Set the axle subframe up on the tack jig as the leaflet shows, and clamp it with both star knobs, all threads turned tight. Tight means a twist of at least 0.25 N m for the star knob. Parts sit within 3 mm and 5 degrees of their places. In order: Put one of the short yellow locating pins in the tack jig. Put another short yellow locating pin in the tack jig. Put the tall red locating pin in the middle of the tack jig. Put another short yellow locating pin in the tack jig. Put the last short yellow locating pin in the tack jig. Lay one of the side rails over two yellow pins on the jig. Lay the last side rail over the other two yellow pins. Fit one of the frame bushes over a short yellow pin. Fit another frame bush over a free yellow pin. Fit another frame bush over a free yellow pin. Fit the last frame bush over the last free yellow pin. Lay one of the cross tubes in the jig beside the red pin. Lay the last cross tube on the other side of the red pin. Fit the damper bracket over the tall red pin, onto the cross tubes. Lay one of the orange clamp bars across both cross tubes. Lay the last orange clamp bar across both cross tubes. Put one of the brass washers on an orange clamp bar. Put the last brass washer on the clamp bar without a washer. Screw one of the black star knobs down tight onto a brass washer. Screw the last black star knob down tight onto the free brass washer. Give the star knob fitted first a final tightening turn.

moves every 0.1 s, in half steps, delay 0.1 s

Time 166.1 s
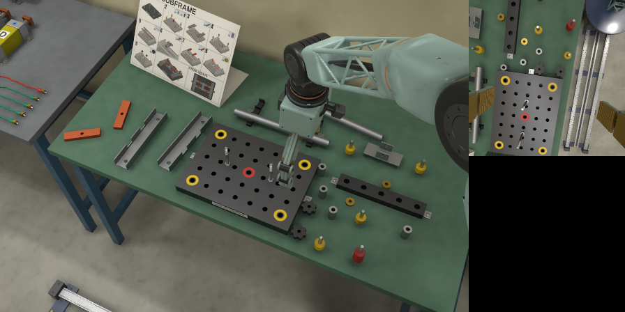C555 R529763434500600500458500409176e573615344

hold
B501500499
B504500496
B509500491
B515500486
B520500481
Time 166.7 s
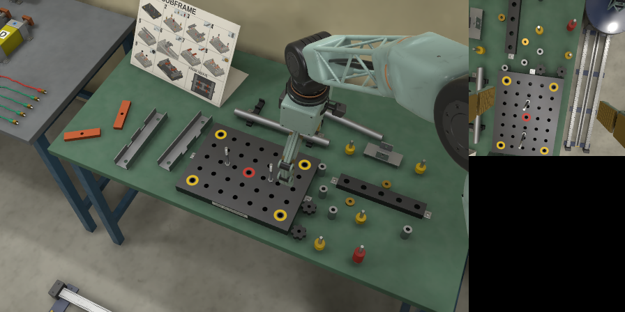C555 R529763435500600500457500410176e572615345

B524501477
B528501472
B533501468
B538503465
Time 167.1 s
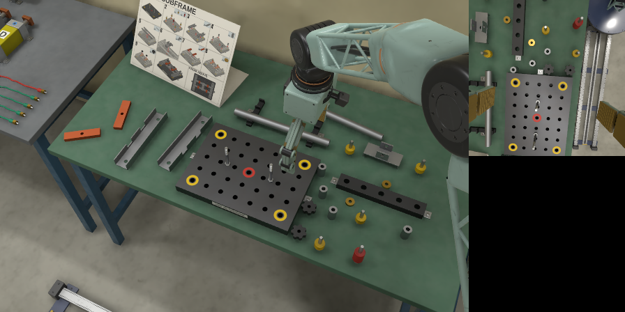C555 R533763447500600500450500413176e569615355

B542505461
B547506457
B551507453
B555510451
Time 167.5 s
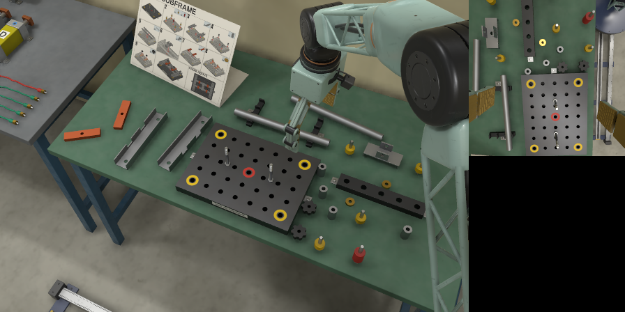C555 R538763460500600500441500419176e564615364

B558514448
B561517446
B564520443
B565523441
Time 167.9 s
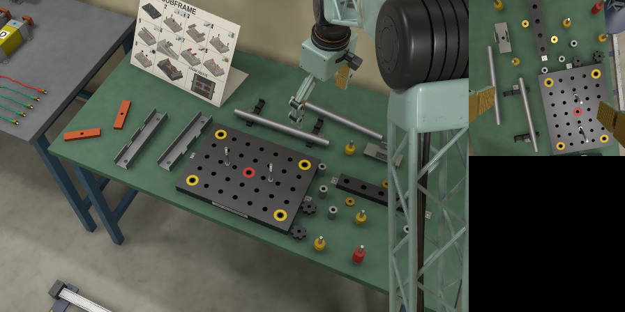C555 R545763477499600500430500429176e557615378

B566526440
B567530439
B567535438
B566538437
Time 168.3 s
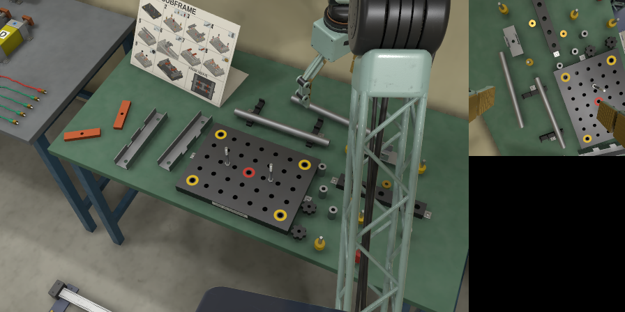C555 R555763494499600500417499444176e545615396

B564541437
B561544437
B559545438
B556547439
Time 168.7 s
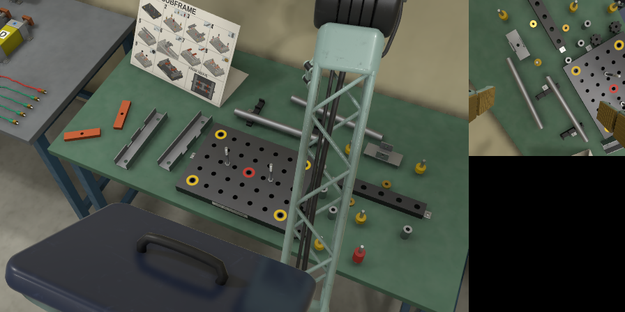C555 R562763501499600500408499461176e534615406

B551549440
B547549442
B544548444
B539548446
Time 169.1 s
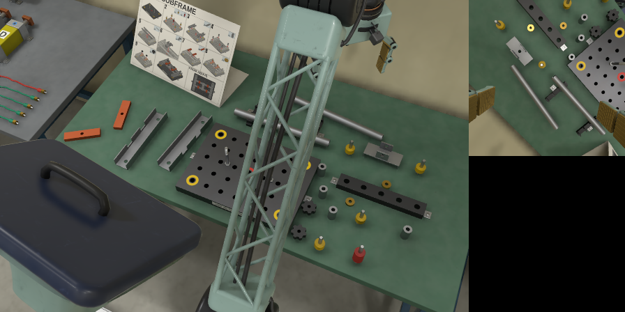C555 R568763502499600500403499476176e527615411

B534546448
B531544451
B527542454
B523539458
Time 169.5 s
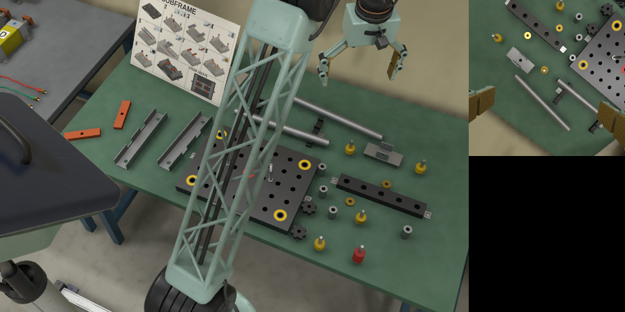C555 R574763498500600500400500491176e518615415

B519535462
B516532466
B513529469
B511525473
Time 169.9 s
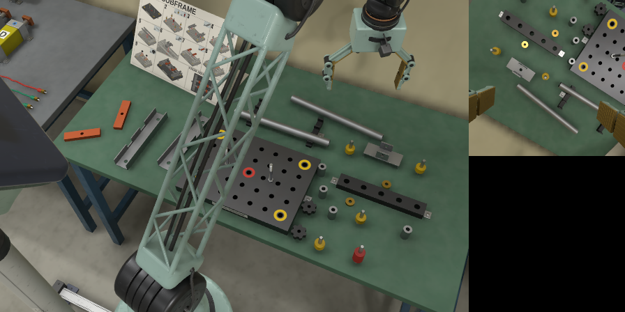C555 R576763492500600500400500502176e512615416

B509520478
B506516483
B504512487
B503507492
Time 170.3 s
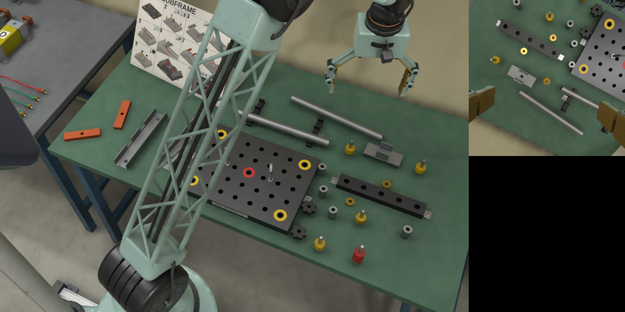C555 R578763487500600500400500509176e508615416

hold
hold
hold
hold
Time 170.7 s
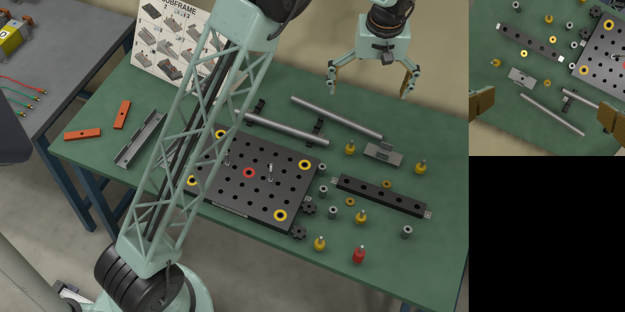C555 R578763486500600500401500511176e507615416

hold
R500504500
R500516500e500516500
R500532500e500534500
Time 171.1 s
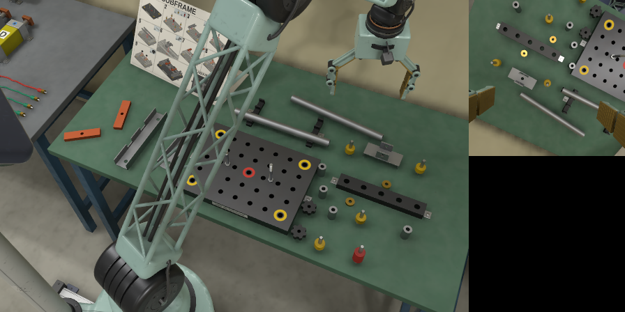C555 R578763486500600500401500511176e507615416

R500548500e500546500
R500552500e502546502
R500550500e502544502
R500538500e500540498
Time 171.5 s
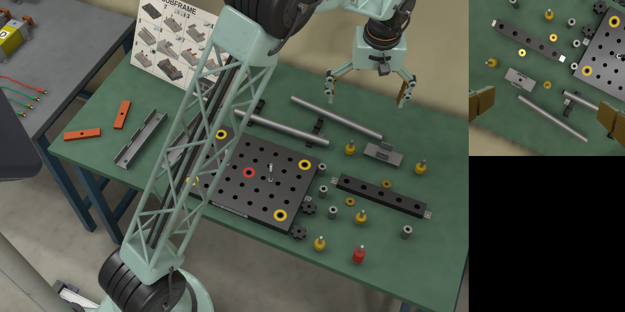C555 R578774486500600500401500511176e508624416

R500524500e496532494
hold
R500500500
hold
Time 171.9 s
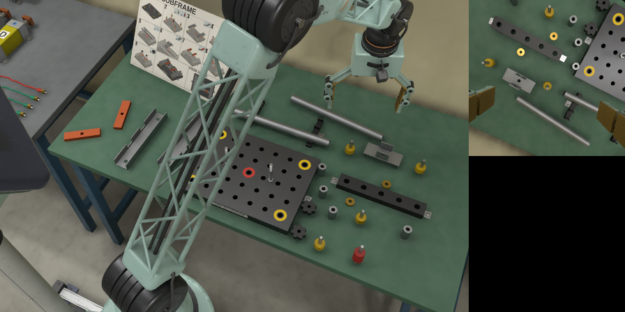C555 R578778486500600500401500511176e507631416

hold
hold
R499512508500504500460
R497526516500508500460
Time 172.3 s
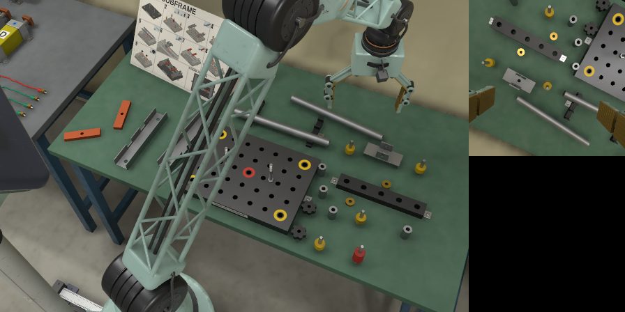C555 R578778486500600500401500511176e507630416

R497550516500508500460
R499568512500506500460
R501586508500504500460
R500592506502502500460
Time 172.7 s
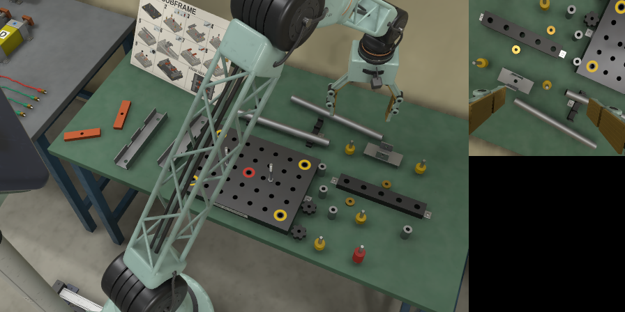C555 R578790489499600499401500516140e510635421

R498584502502502498460
R498574502502500498460
R498558502502500498460
R500540500502500498464
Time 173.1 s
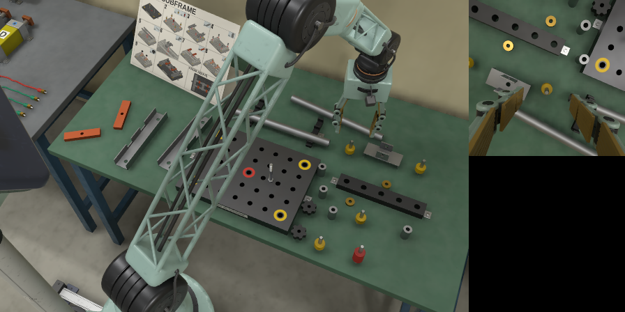C555 R577808490500600499402500517075e517644428

R500518500
hold
hold
R500500500
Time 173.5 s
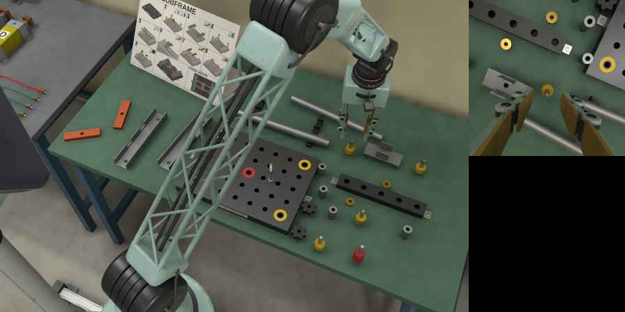C555 R577811490500600500402500517054e518645429

R500504500500500500489
R500518502
R498536502
R498558502
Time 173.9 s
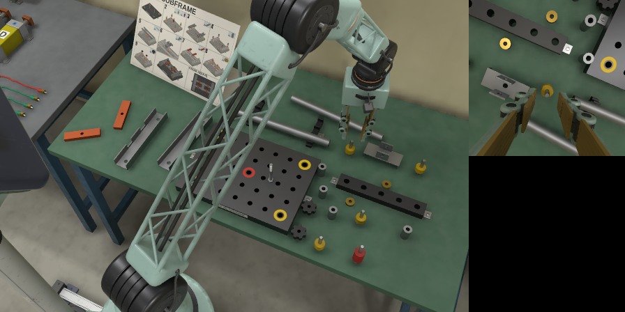C555 R577813490500600500402500517043e518645430

R498568502
R500562502
R500546500
R500532500
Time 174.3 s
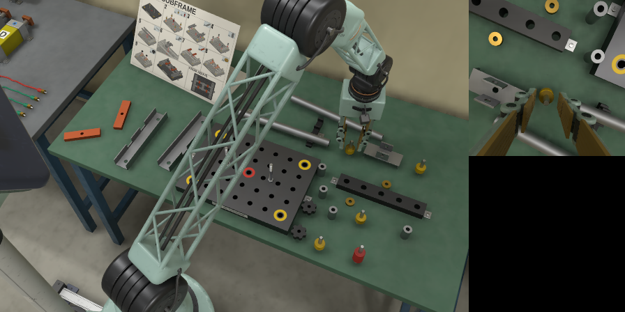C555 R577826491500600499401500517043e523652435

R500526498
R500516500
R500504500
hold
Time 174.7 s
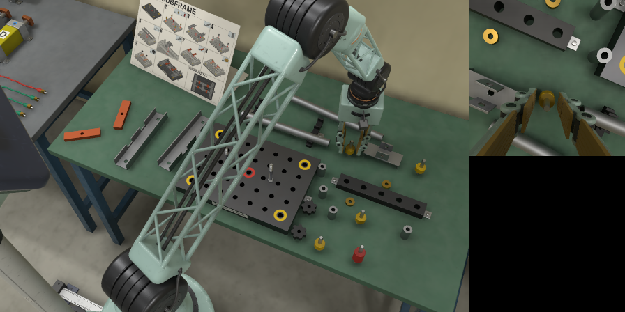C555 R577831491500600500402500517043e525655437

R500500500500500500476
R500500500
hold
hold
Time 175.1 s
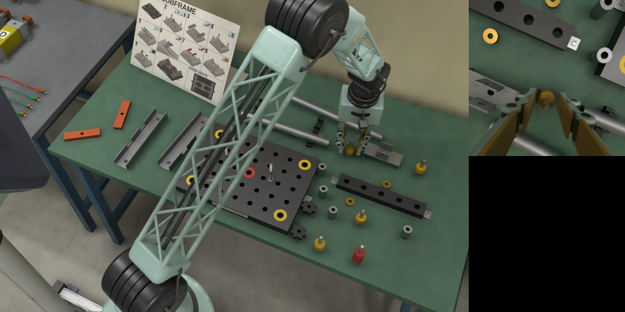C555 R577831491500600500402500517036e525655437

hold
hold
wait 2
R498482498
R492462497
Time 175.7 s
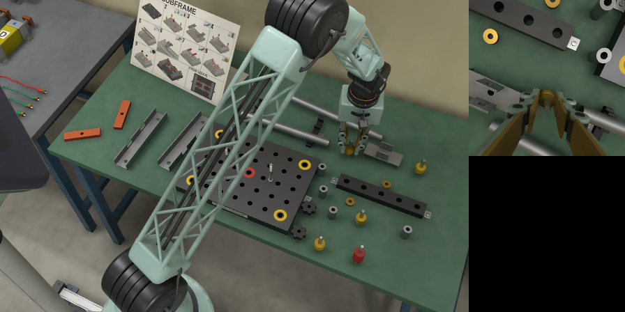C555 R577831491500600500402500517028e524654436

R471442490
R451440481
R430448473
R416466468
